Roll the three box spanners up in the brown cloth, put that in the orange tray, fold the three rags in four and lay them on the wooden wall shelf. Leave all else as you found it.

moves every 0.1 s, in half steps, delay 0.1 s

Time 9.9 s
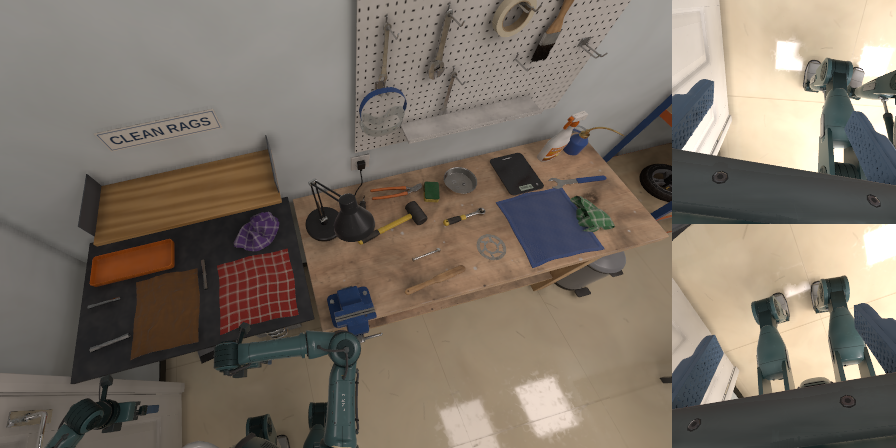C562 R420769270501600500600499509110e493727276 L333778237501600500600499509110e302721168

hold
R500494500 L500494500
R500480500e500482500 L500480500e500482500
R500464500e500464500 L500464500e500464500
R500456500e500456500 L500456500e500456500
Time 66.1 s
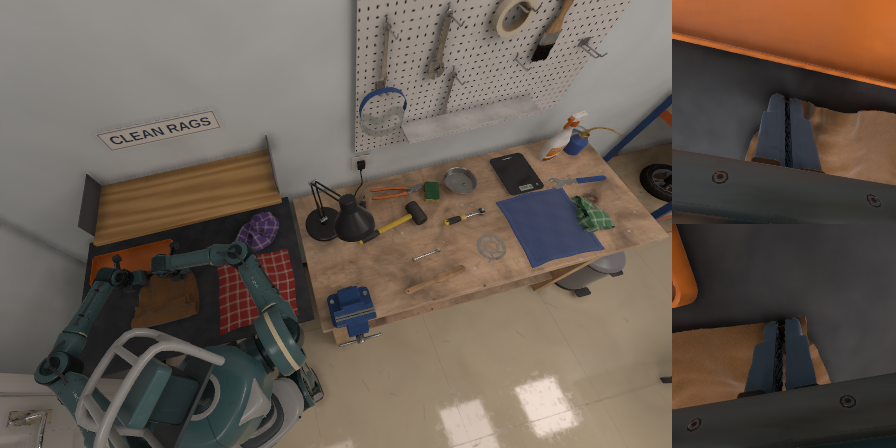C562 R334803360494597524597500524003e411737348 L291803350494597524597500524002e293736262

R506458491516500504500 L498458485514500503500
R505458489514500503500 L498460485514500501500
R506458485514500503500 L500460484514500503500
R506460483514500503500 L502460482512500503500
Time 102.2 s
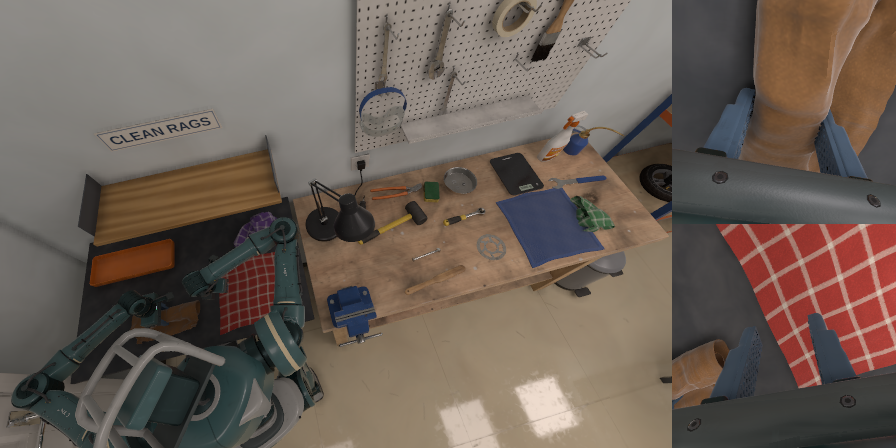C562 R381777335494597525600507499040e448722361 L322804315500600500524500403048e286735250

L495474503500500500497
L495468503500500498497
Re500500500 L495466503500500498497e499478498
L495466503500500500497
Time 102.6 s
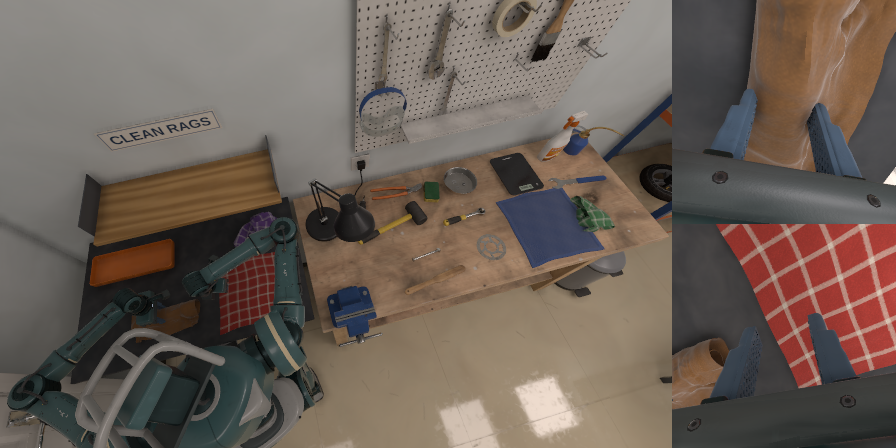C562 R381777335494597525600507499040e448722361 L321798315501600500524500403041e286733249

L495466503500500500497
L498474501500500500497
L498488500500500500497
L500498500500500500497
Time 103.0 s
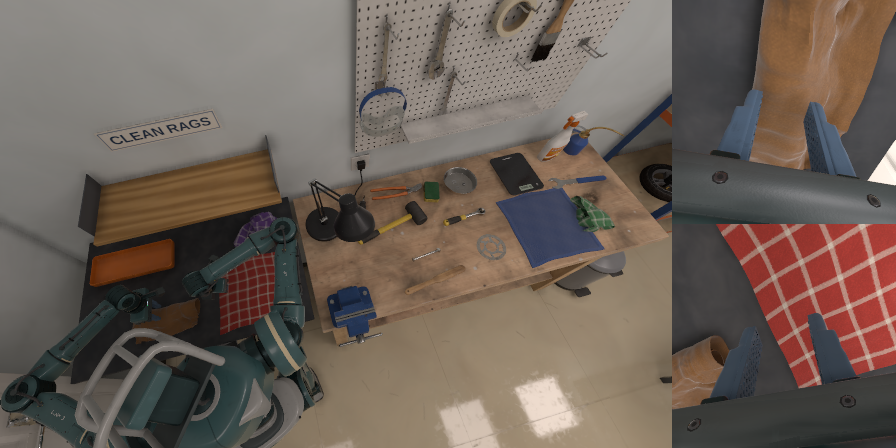C562 R381777335494597525600507499040e448722361 L320792316500600500524500403035e286729249

L500502500500500500497
L500500500500500500497
L500500500500500500497
L500500500500500500497
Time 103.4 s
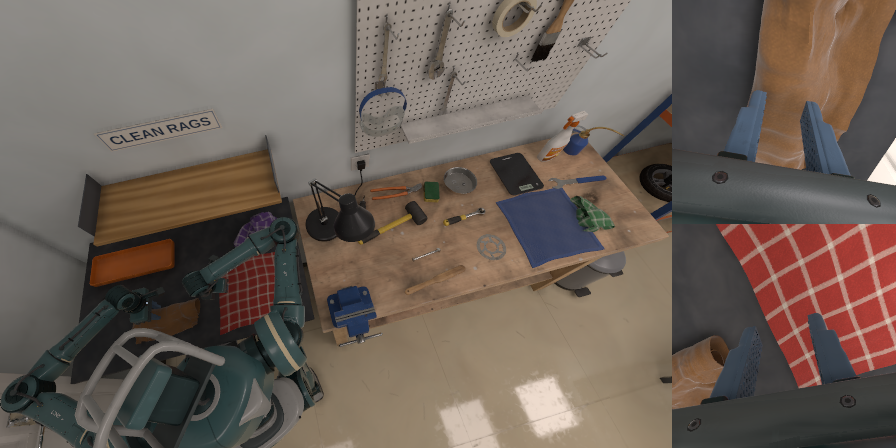C562 R381777335494597525600507499040e448722361 L320792315500600500524500403029e286729249

L500500500500500500497
L500500500500500500497
L500500500500500500497
L500500500500500500497
